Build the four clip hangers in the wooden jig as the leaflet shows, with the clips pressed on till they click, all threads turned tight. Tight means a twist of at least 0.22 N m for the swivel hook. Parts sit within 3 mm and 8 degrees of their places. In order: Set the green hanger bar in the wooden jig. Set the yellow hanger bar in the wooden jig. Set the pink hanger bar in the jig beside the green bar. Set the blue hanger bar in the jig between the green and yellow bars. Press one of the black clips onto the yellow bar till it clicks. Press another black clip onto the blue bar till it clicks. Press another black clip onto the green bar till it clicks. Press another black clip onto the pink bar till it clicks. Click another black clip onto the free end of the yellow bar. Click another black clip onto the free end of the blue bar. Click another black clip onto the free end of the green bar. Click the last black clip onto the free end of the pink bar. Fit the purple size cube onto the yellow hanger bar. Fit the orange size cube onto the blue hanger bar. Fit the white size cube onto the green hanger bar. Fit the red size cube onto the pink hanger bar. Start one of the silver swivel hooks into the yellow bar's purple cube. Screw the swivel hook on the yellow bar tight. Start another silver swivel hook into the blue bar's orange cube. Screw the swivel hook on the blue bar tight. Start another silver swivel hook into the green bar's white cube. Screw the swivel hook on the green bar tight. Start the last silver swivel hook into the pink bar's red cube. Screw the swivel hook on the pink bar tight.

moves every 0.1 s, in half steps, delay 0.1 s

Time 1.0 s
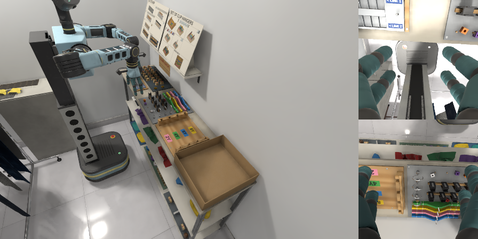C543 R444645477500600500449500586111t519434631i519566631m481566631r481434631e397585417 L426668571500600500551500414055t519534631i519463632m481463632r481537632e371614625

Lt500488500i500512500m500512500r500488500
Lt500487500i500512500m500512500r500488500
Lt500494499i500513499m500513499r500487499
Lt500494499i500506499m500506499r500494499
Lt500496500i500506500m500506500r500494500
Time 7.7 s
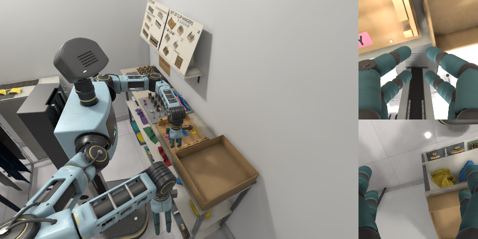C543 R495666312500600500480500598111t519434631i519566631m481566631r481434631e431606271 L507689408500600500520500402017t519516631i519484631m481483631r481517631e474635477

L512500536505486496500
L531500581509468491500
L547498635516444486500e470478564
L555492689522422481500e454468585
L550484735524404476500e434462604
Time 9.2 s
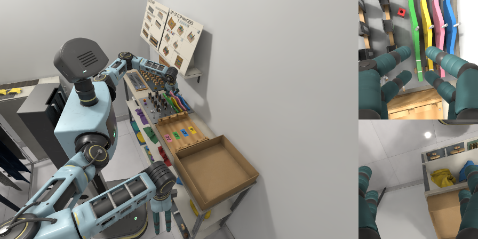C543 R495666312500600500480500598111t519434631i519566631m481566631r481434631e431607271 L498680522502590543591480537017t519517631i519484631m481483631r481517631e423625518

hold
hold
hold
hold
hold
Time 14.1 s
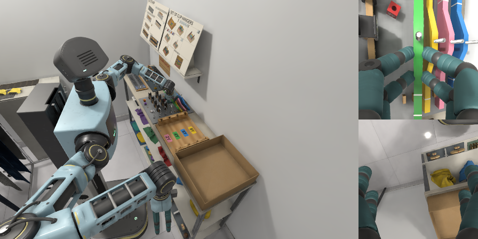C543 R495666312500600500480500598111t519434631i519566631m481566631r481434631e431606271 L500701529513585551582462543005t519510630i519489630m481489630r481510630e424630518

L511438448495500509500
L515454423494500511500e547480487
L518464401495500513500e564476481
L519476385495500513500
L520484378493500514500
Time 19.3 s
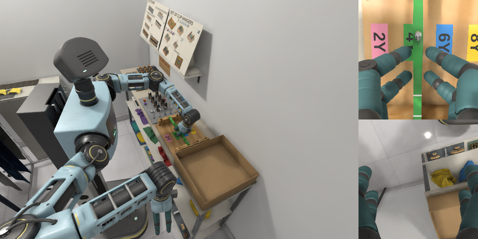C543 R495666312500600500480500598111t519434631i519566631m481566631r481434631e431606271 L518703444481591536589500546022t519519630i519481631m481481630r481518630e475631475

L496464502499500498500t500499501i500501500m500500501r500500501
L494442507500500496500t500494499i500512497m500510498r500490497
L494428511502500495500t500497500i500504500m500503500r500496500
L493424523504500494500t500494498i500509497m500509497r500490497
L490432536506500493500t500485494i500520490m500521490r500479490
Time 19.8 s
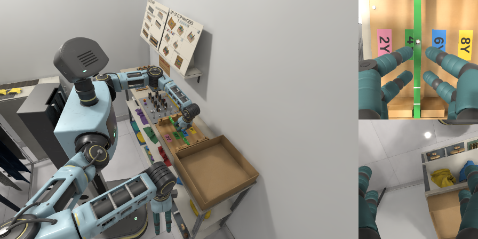C543 R495666312500600500480500598111t519434631i519566631m481566631r481434631e431606271 L518692445484592537589497546014t519516630i519486630m481485630r481514630e474627478

L488446550506500493500t500496499i500506498m500506498r500494498
L486458564503500492500t500505502i500493503m500494503r500508503
L482472581503500492500
L479486593505500491500
L476500606507500490500t500502501
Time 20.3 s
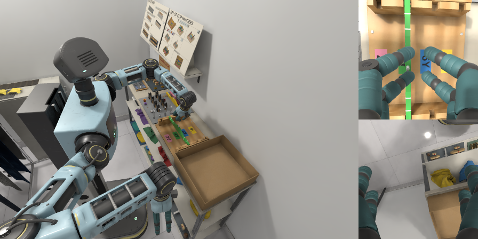C543 R495666312500600500480500598111t519434631i519566631m481566631r481434631e431606271 L514682461491591540588489546014t519516630i519486630m481486630r481515630e465620492

L475510613507500490500m500498501
L474518620506500489500
L473522623506498489500
L473524623506500489500e424506560
L473522623506500489500
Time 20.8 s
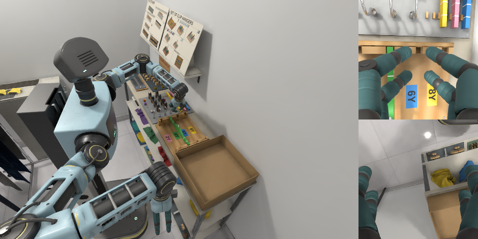C543 R495666312500600500480500598111t519434631i519566631m481566631r481434631e431606271 L509685485498590543587480545016t519517631i519484631m481484631r481516631e452621505

L475522622508500490500
L475522622508500490500
L477522621507500490500
L480524622505500491500
L482528614503500492500
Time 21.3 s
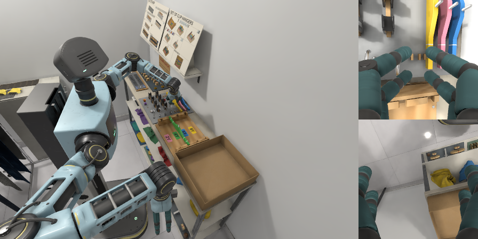C543 R495666312500600500480500598111t519434631i519566631m481566631r481434631e431606271 L504691515506588547585471544016t519517631i519484631m481484631r481516631e431625516

L485536600504500494500
L491550570504500494500
L498558543
L514556526501500502500
Re500500500 L531544519495500509500e554502484
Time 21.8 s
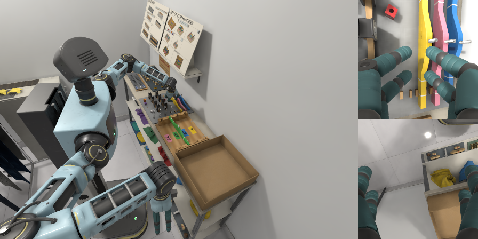C543 R495666312500600500480500598111t519434631i519566631m481566631r481434631e431606271 L502702531508587549584468544016t519517631i519484631m481484631r481516631e427629518

L539526517494500511500
L535510514494500511500
L522502510
hold
hold
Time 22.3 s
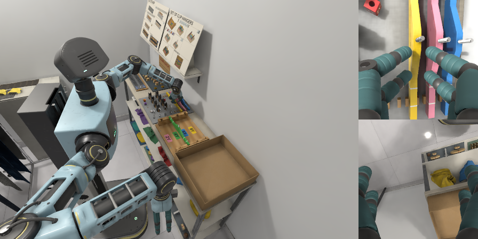C543 R495666312500600500480500598111t519434631i519566631m481566631r481434631e431606271 L509705534501589546586476545016t519517631i519484631m481484631r481516631e437628515

L497498499500500500500
hold
L499500498
L497510499
L497522499
L497528499
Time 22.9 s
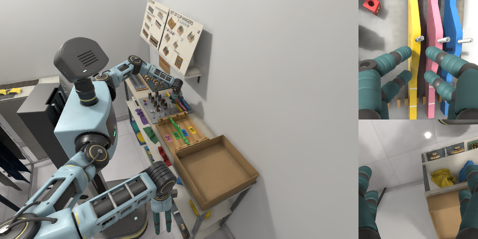C543 R495666312500600500480500598111t519434631i519566631m481566631r481434631e431606271 L509706534501589546586476545016t519517631i519484631m481484631r481516631e437629514

L498526501t500495500i500504500m500506500r500496500
L498520501
L498512501t500495500i500504500r500496500
L497506499t500499500i500501500m500503499r500499500
Lt500490495i500514494m500518492r500486494
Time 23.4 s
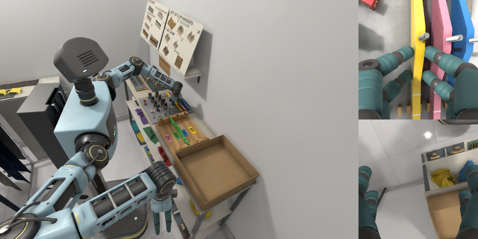C543 R495666312500600500480500598111t519434631i519566631m481566631r481434631e431606271 L509711534501589546586476545010t519514632i519488631m481486632r481513631e438630514

Lt500481490i500527485m500531482r500474485
Lt500475485i500534477m500538474r500466477
Lr500468478
L500496500t500478488r500469479
L500484500501500497500t500478488
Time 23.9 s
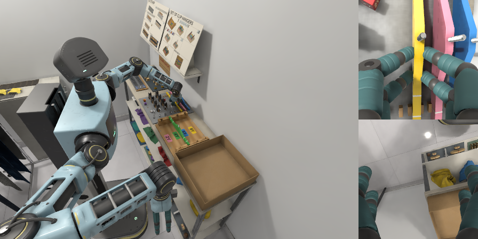C543 R495666312500600500480500598111t519434631i519566631m481566631r481434631e431606271 L508712534501589545586476545005t519511630i519490630m481488631r481510629e438631514

L497472499502500495500
L481466493507500486500
L466468485512500479500
L460462481511500477500
L471450480508500483500
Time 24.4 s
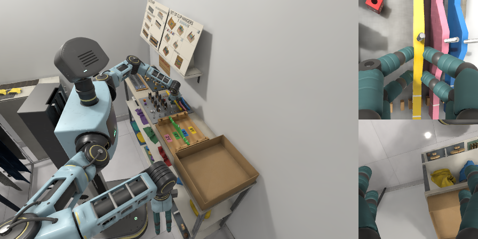C543 R495666312500600500480500598111t519434631i519566631m481566631r481434631e431606271 L506707533507587549584469544005t519511630i519490630m481488631r481510629e432629516

L492446477
L513448465500500500500
L533460438498500505500
L550472413497500508500e576476474
L559484393496500511500e599480461
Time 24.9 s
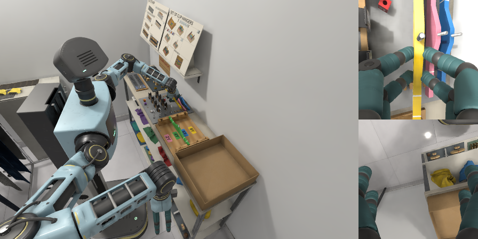C543 R495666312500600500480500598111t519434631i519566631m481566631r481434631e431606271 L506696525513585551582462543005t519511630i519490630m481488631r481510629e428627517

L562490387496500511500e608484448
L564494382493500510500
L564496382495500509500
L564496382495500509500
L564496382495500509500
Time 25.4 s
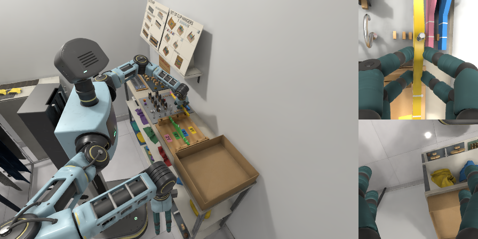C543 R495666312500600500480500598111t519434631i519566631m481566631r481434631e431606271 L520694501506587548585470544005t519511630i519490630m481488631r481510629e451624506

L564494382495500509500
L563496385493500510500
L563496385494500507500
L561498390494502507500
L554500402496502506500
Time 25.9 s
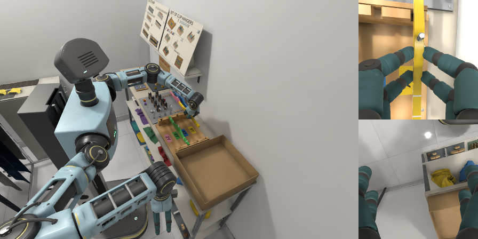C543 R495666312500600500480500598111t519434631i519566631m481566631r481434631e431606271 L537693472498590544586479546005t519511630i519490630m481488631r481510629e473628479

L543504421495502504500
L524514451
L512522479498500501500
L503518497
hold
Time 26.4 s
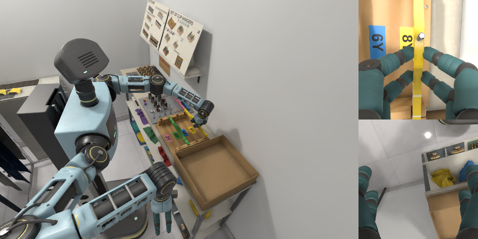C543 R495666312500600500480500598111t519434631i519566631m481566631r481434631e431606271 L545696458495591542587484546005t519511630i519490630m481488631r481510629e478632465

hold
hold
L497498503499500503500
L497500503498500505500
L497500503497500508500
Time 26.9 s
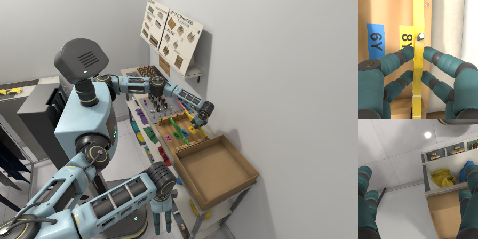C543 R495666312500600500480500598111t519434631i519566631m481566631r481434631e431606271 L545697458494591542587485546005t519511630i519490630m481488631r481510629e478633463

L499500503497500508500
L499498503495500509500
L497500503497500508500t500479489i500533476m500537474r500469480
L497502503498500505500
L496504502
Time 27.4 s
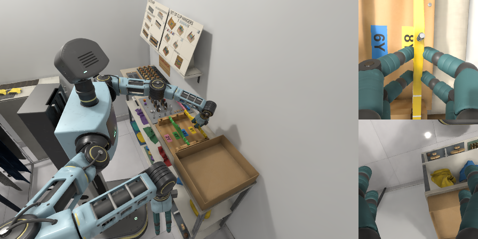C543 R495666312500600500480500598111t519434631i519566631m481566631r481434631e431606271 L545697458488591539588492546005t519511630i519490630m481488631r481510629e479634458

L496510502
L496516502
L496520502
L496518502
L496512502
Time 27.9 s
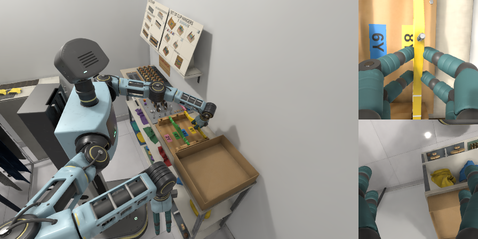C543 R495666312500600500480500598111t519434631i519566631m481566631r481434631e431606271 L545701458487591539588493546005t519511630i519490630m481488631r481510629e479637454

L496508502
hold
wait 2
L496500502t500484492i500526484m500529482r500476486
L496502502t500494498i500510496m500511496r500491497
Lt500501500i500499500m500499500r500501500
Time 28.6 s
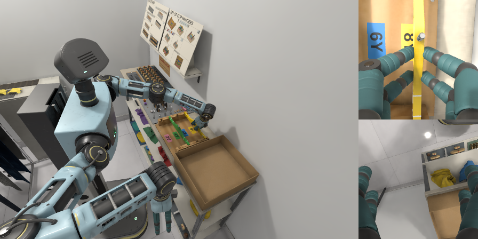C543 R495666312500600500480500598111t519434631i519566631m481566631r481434631e431606271 L545702458487591539588493546005t519511630i519490630m481488631r481510629e479638454

Lt500503500i500497500m500497500r500503500
Lt500505500i500496500m500495500r500505500
L496498502t500508500i500492500m500492499r500508500
L496484502t500507501i500492501r500508501
L495466503t500502501i500499501m500501500r500502501
